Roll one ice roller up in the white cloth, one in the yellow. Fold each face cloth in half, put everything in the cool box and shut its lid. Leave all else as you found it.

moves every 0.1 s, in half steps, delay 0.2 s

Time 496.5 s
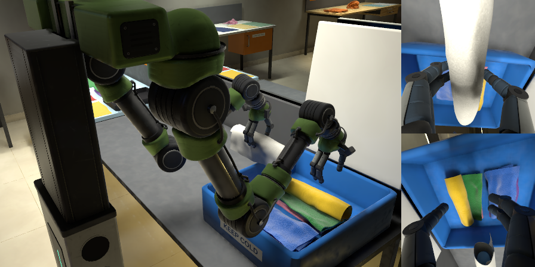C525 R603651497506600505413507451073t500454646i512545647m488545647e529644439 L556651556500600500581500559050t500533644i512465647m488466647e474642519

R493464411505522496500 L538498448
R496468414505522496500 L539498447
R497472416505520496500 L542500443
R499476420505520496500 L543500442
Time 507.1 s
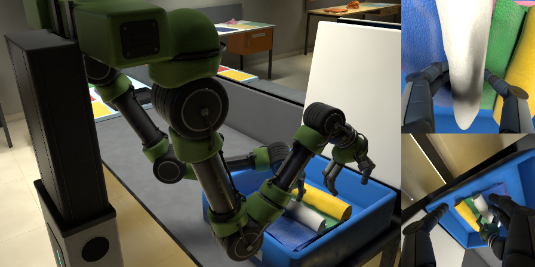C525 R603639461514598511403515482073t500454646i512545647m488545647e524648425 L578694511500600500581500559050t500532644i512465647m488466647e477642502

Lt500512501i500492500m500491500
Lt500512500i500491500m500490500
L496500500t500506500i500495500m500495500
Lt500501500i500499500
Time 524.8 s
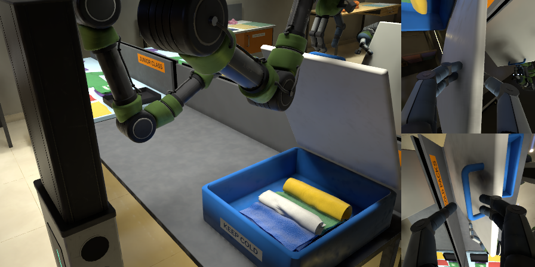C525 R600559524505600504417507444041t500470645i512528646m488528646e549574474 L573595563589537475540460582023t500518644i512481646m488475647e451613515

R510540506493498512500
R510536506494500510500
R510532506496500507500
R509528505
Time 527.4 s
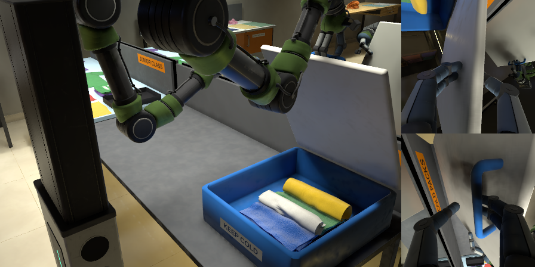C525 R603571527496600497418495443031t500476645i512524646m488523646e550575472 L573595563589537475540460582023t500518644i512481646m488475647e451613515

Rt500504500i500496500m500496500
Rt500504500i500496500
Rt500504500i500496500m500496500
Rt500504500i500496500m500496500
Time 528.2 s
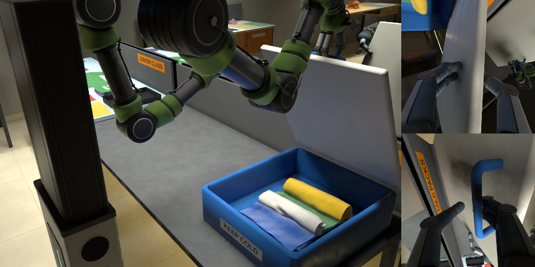C525 R603571527496600497418495443012t500486645i512515646m488515646e550575472 L573595563589537475540460582023t500518644i512481646m488475647e451613515

Rt500504500i500496500m500496500
Rt500504500i500496500m500496500
Rt500504500i500501500m500496500
Rt500501500i500499500m500501500
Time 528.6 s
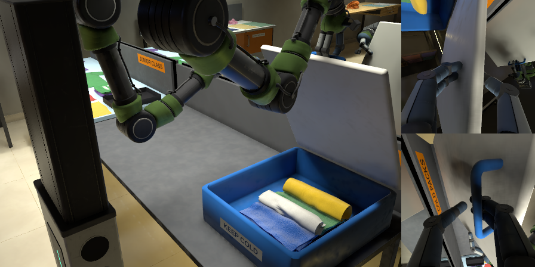C525 R603571527496600497418495443004t500490645i512511646m488511646e550575472 L573595563589537475540460582023t500518644i512481646m488475647e451613515

Rt500505497i500495498m500496498
Rt500512493i500488495m500490495
R498500496t500519488i500482492m500483492
R498498496501500498500t500517489i500484492m500484492
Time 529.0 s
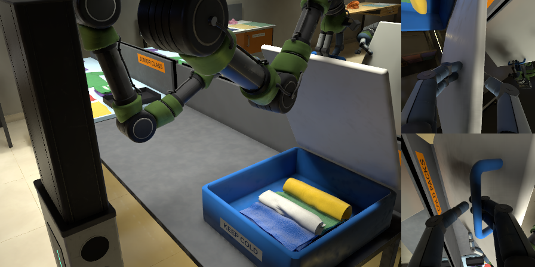C525 R603571527496600497418495443000t500494644i512510646m488510646e550575472 L574595563589537475540460582023t500518645i512482646m488475647e451613515

R496498495t500509495i500489495m500490496
R495498497501500498500t500502500i500495498m500496499
R495498497501500498500t500496503i500501501m500501501
R495498497t500493504i500503502m500504502
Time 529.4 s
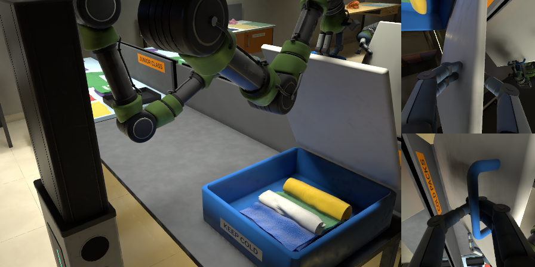C525 R602571526497600497418496443000t500501640i512505644m488505644e550575472 L574595563589537475540460582023t500519645i512482646m488476647e451613515

R496500495501500498500m500503501
R494500494501500498500t500496502m500502501
Rt500503499i500497499m500497499
R493498496501500498500t500513493i500490495m500489495
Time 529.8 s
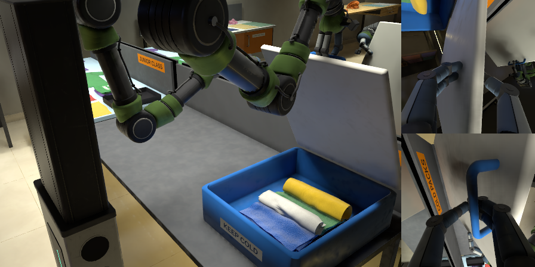C525 R602571526498600498418497443000t500495644i512507646m488508646e549576472 L573595563589537475540460582023t500518645i512482646m488475647e451613515

R495498497501500498500t500521488i500483492m500483492
R493498496t500516490i500486493m500486493
R495498497501500498500t500509496i500492497m500493497
R495500497502500497500t500501499i500498499m500498499
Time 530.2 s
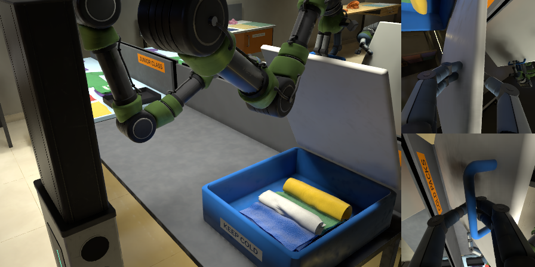C525 R601571526499600499418498443000t500500642i512504644m488504644e549577471 L573595563589537475540460582023t500518645i512482646m488475647e451613515

R495500497t500495502i500503501m500503501
R496500495t500495502i500503501m500503502
hold
Rt500498501
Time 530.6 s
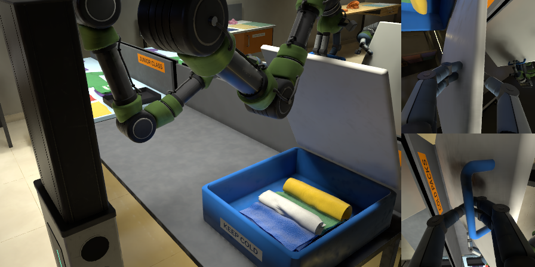C525 R600571525500600499418500443000t500497643i512505645m488506645e548578471 L573595563589537475540460582023t500518645i512482646m488475647e451613515

Rt500503499i500497499m500497499
Rt500513493i500490495m500490495
Rt500520488i500483492m500483491
Rt500516490i500486493m500486493
Rt500509496i500492497m500493497
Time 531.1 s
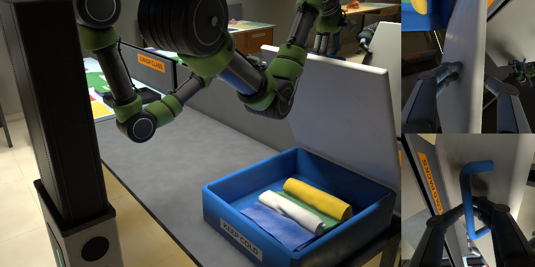C525 R600571525500600500418500443000t500497643i512505645m488506645e548578471 L573595563589537475540460582023t500518645i512482646m488475647e451613515

Rt500502499i500498499m500499499 L498498499500500500500
Rt500496502i500503501m500504501
Rt500495502i500504501m500504501
hold
Rm500501501 L498498499500500500500
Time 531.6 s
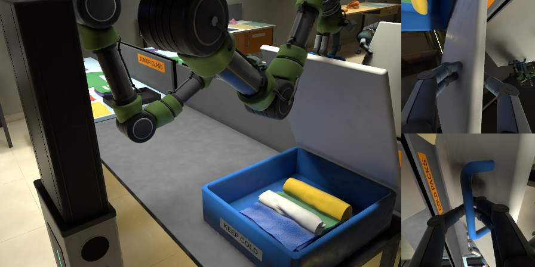C525 R600571525500600500418500443000t500498642i512505645m488505645e548578471 L573595562589538474540460582023t500518645i512481647m488475647e451613515

R497498498t500499500i500500501
Rt500501500i500499500
Rt500501500m500499500
Lt500494498m500507499
Rt500510496i500492497m500492497 Lt500497499i500501500m500503499
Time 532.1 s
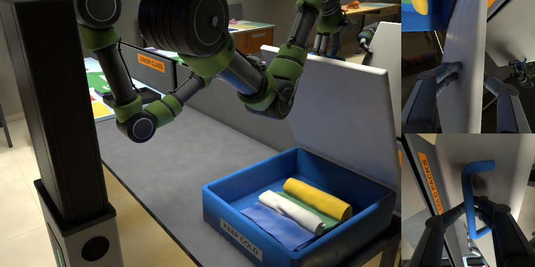C525 R600571525500600500418500443000t500495644i512507646m488508646e548578471 L573595562589538474541460582023t500518645i512481647m488475647e451613515

Rt500518490i500485493m500485493 Lt500501500i500499500m500500499
Rt500520488i500483491m500483491 Lt500502500i500498500m500499500
Rt500513493i500489495m500489495 Lt500503500i500497500m500498500
Rt500505498i500495498m500495498 Lt500504500i500496500m500497500
Rt500498501i500500501m500501500 Lt500510501i500489500m500492500
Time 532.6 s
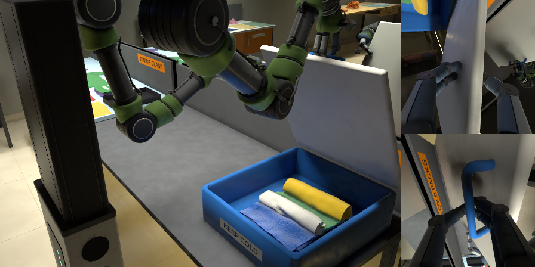C525 R600571525500600500418500443000t500500642i512503645m488504645e548578471 L573595563589538474541460582026t500519645i512480647m488473647e451613515

Rt500496502i500502501m500503501 Lt500517500i500481499m500484499
Lt500515500i500485499m500483499
Lt500510500i500492500m500492500
Lm500501500
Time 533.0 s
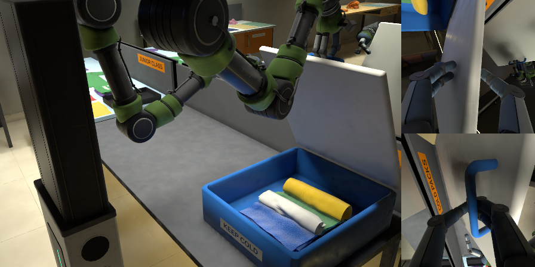C525 R600571525500600499418500443000t500497643i512506646m488506646e548578471 L573595563589538474541460582050t500531645i512467647m488462647e451613515

Rm500499500 Lm500506500
Rt500509495i500492496m500492496 Lt500501500
Rt500517490i500485492m500485493 Lm500503500
Rt500520488i500482491m500482491
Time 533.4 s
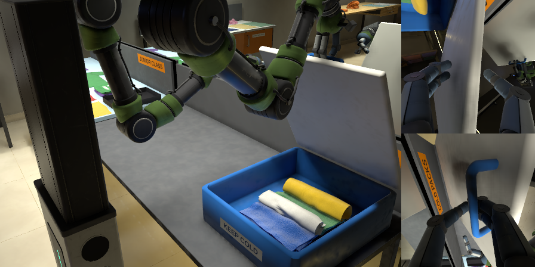C525 R600571525500600500418500443000t500496644i512507646m488507646e548578471 L573595563589538474541460582060t500538645i512462647m488460646e451613515

Rt500512494i500488495m500489495
Rt500504498i500494498m500495498
Rt500505497i500493497m500494497
Rt500514491i500486492m500487493
Rt500517489i500484491m500484492 L496500502
L492502514
Rt500515491 L485502524500498500500
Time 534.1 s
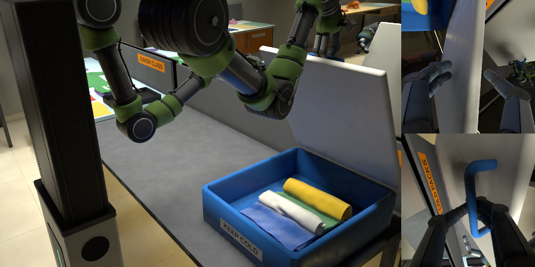C525 R600571525500600500418500443000t500500642i512504645m488505645e548578471 L573595563589538474541460582059t500538645i512462647m488462646e451613515

L477502533
L473500537
L468500541
L468498541
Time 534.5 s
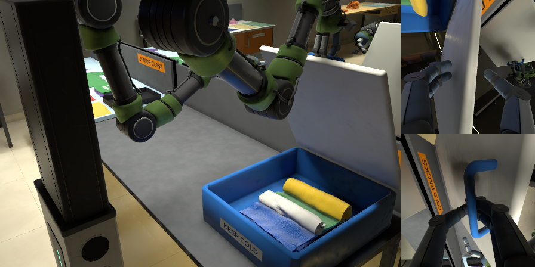C525 R600571525500600500418500443000t500502641i512503645m488504645e548578471 L572595566589538475540460582059t500538645i512462647m488462646e451613516

L469498540
L471498536
L474498531
L479498523
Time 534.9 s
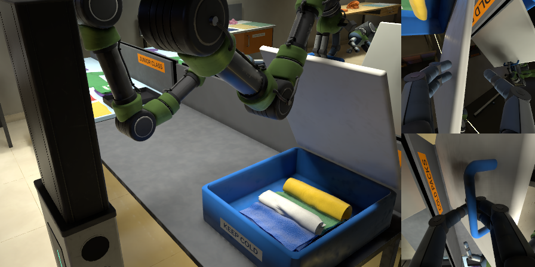C525 R600571525500600500418500443000t500502641i512503645m488504645e548578471 L567595573589538475540460583059t500538645i512462647m488462646e450613517

L487498513
hold
hold
hold
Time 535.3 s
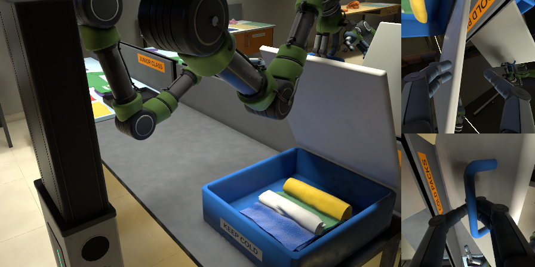C525 R600571525500600500418500443000t500502641i512503645m488504645e548578471 L563595577589537475540460583059t500538645i512462647m488462646e450612519

L490498505501498505500t500505501i500495500m500495501
L481498512503496511500t500514501i500487500m500487501
L470498519506494518500t500516500i500484500m500484500
L462500524505494522500
